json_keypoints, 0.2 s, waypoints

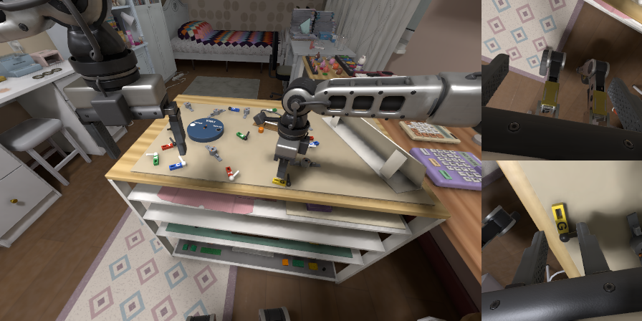R 454 -150 73, 0 0 -100, 91 -42 0, 33. L 378 142 229, 0 0 -100, 0 -100 0, 110. Base. Head -4 44. Camera 122 -6 438, 71 -5 -70, -8 -100 0
{"right": {"points": [454.3, -150.2, 192.5, 430.1, -138.6, 72.6, 478.3, -160.7, 72.4]}, "left": {"points": [377.6, 141.9, 348.6, 377.7, 76.8, 228.6, 377.6, 206.8, 228.5]}, "base": [0.0, 0.0, 0.000], "head": [-0.077, 0.773]}

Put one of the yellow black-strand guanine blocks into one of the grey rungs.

{"left": {"points": [377.6, 141.8, 348.8, 377.7, 76.7, 228.8, 377.6, 206.7, 228.8]}}
